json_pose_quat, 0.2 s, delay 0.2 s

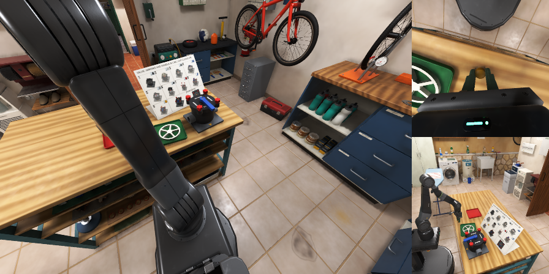R 400 108 21, 1 -1 -100, -48 88 -1, 22. Base. Camera -96 -27 586, 63 -24 -74, -36 -93 0
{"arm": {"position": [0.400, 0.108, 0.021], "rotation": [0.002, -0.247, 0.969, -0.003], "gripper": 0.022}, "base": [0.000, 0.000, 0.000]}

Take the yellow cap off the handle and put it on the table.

{"arm": {"position": [0.401, 0.108, 0.014], "rotation": [0.002, -0.247, 0.969, 0.000], "gripper": 0.040}}
